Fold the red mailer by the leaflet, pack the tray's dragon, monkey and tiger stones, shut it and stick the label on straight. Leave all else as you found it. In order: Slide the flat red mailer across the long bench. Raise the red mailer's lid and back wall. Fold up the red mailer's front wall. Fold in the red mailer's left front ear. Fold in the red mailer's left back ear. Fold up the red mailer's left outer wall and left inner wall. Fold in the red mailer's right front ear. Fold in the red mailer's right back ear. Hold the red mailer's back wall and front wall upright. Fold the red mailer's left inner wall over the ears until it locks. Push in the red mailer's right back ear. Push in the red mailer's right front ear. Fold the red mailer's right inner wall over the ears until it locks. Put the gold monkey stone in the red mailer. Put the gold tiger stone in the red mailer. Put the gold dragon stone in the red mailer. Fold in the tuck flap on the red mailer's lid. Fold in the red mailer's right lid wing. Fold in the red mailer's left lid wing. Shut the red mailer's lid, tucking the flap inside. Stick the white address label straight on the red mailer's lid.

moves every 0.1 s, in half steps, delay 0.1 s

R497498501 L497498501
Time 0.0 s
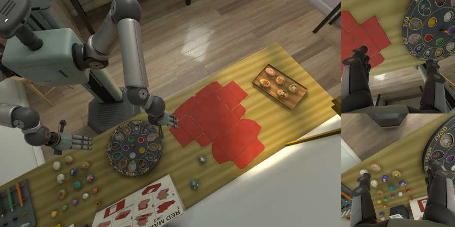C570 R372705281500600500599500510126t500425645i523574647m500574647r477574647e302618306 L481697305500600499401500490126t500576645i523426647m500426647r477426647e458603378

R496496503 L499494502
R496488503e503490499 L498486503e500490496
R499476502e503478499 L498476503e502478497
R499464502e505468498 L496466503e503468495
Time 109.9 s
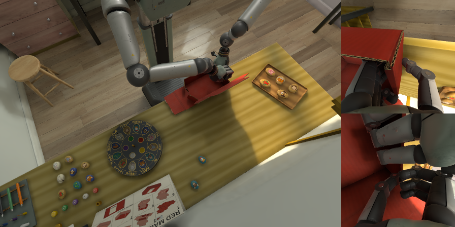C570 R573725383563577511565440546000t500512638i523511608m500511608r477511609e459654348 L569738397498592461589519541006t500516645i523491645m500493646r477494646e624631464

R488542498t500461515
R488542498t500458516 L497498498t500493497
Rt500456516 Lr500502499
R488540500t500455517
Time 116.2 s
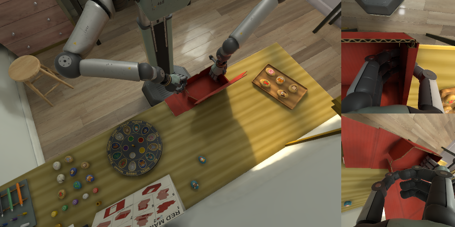C570 R507713362553584514540461583000t500500645i523511608m500511608r477511609e399632347 L567740397507600503587493549004t500519645i523496644m500498644r477499644e610627432

R506498501
hold
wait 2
L501516510
L501506510
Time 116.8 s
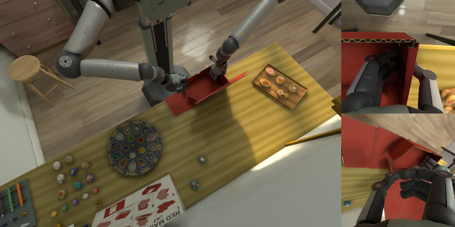C570 R508713362553584514540461583000t500500645i523511608m500511608r477511609e399632346 L567740397507600503587493549004t500519645i523496644m500498644r477499644e610627432

L500502512502502501500
L498500515500504500500
L496500516500506500500
L496502511500508500500
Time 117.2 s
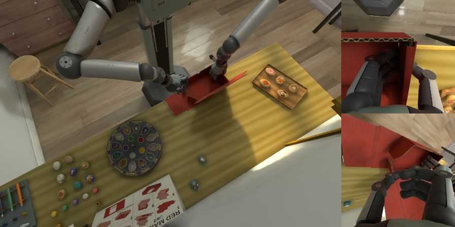C570 R508713362553584514540461583000t500500645i523511608m500511608r477511609e399632346 L567740398506600503588493547004t500518645i523495645m500497645r477498645e611627432

L498510508
L499516506
L499522506500502500500
L499526506
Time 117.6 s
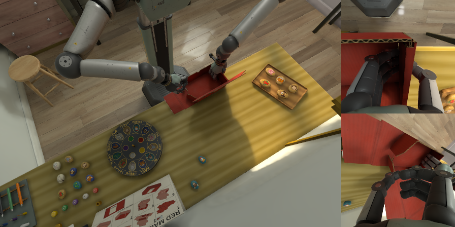C570 R508713362553584514540461583000t500500645i523511608m500511608r477511609e399632346 L566740399507600502589493545004t500518645i523495644m500497645r477499645e611627433

L501526507
hold
hold
hold
R509522489494484499500
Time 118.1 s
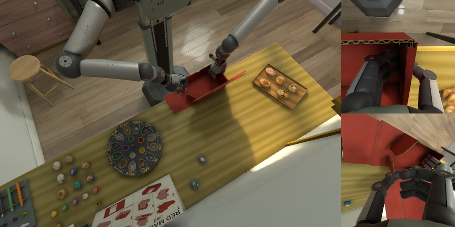C570 R508713362553584514540461583000t500500645i523511608m500511608r477511609e399632346 L566740399507600502589493544004t500519645i523496644m500498644r477500644e611627432

R515548474486468497500
R519564465481458496500
R526568466480454496500
R531554481484466496500
